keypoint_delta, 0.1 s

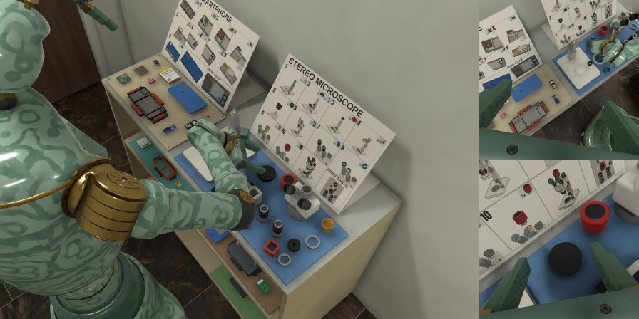R 57 1049 799, 74 66 12, 16 -1 -99, 74. L -304 642 965, 61 80 4, -12 14 -98, 110. Base. Camera 1139, 0 80 61, 100 0 0

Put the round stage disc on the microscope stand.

R506516501502501497499501497 L500500500500500500501500500
